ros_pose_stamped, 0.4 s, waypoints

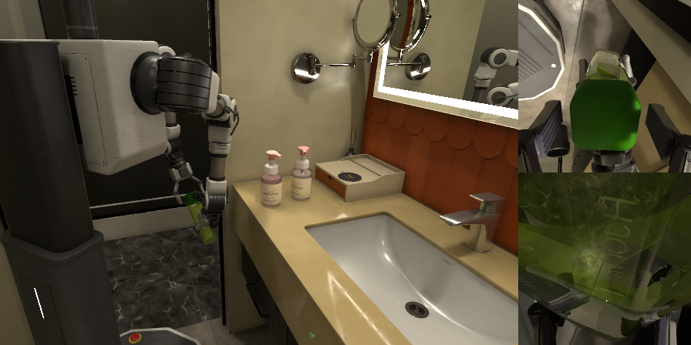R 455 0 637, 33 48 -81, 92 -36 15, 62. L 452 47 765, -1 -40 -92, 85 -48 20, 83. Camera -481 -676 1327, 84 39 -37, 42 -91 1
right_pose: {position: {x: 0.4551, y: 0.0004, z: 0.6369}, orientation: {x: -0.773, y: -0.555, z: -0.288, w: 0.107}}
right_gripper: {position: 0.0624}
left_pose: {position: {x: 0.4519, y: 0.0467, z: 0.7652}, orientation: {x: 0.855, y: 0.477, z: -0.104, w: 0.175}}
left_gripper: {position: 0.0828}

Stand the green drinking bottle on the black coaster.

right_pose: {position: {x: 0.4551, y: 0.0005, z: 0.6371}, orientation: {x: -0.773, y: -0.555, z: -0.288, w: 0.107}}
right_gripper: {position: 0.0529}
left_pose: {position: {x: 0.4517, y: 0.0467, z: 0.7660}, orientation: {x: 0.855, y: 0.477, z: -0.102, w: 0.177}}
left_gripper: {position: 0.0262}
